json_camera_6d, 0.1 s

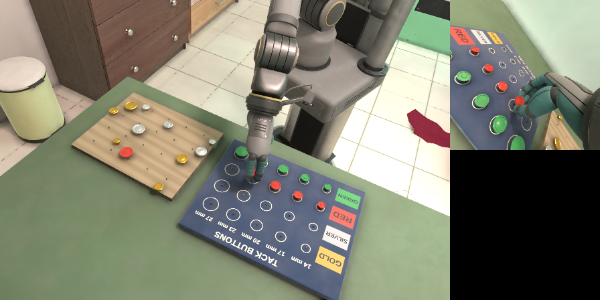R 58 39 651, -8 68 73, -26 69 -67, 17, tips 13 24 105, 20 54 106, 5 53 106. Base. Camera 553, 7 -65 -75
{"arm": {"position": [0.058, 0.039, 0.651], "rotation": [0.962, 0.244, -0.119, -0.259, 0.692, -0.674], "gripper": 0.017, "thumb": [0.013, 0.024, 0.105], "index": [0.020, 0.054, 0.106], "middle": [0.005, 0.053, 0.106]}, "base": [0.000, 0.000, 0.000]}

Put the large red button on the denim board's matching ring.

{"arm": {"position": [0.057, 0.040, 0.653], "rotation": [0.962, 0.245, -0.119, -0.260, 0.692, -0.674], "gripper": 0.002, "thumb": [0.013, 0.030, 0.104], "index": [0.019, 0.052, 0.105], "middle": [0.005, 0.051, 0.105]}, "base": [0.000, 0.000, 0.000]}
